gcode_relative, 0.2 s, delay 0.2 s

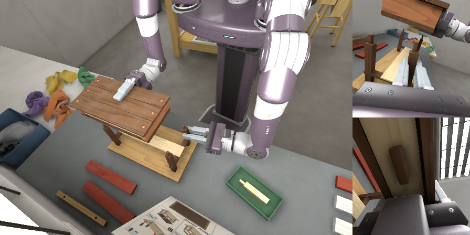R 594 -84 234, 99 17 -1, 1 1 100, 65. L 523 121 133, 31 -95 -5, -94 -31 12, 17. Base. Camera 772 357 680, -41 -45 -79, -60 79 -14

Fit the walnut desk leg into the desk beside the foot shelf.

T1 G91 G1 X0.0 Y0.0 Z0.0 A0.0 B0.0 C0.0 S25.1
T2 G91 G1 X-2.0 Y-1.5 Z0.5 A-0.4 B-1.2 C-1.4 S0.4
